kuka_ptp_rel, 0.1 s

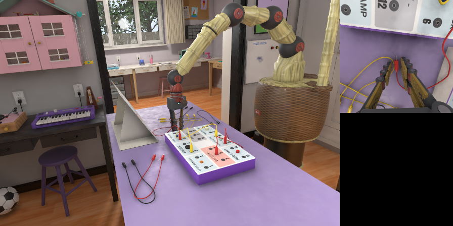R joints -10 44 29 64 0 42 77, 722 128 20, 1 0 -100, 92 40 1, 26. Torso joints 262. Base. Camera 847 1168 490, -8 -94 -34, -99 11 -6

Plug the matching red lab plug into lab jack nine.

GRIP(41.5)
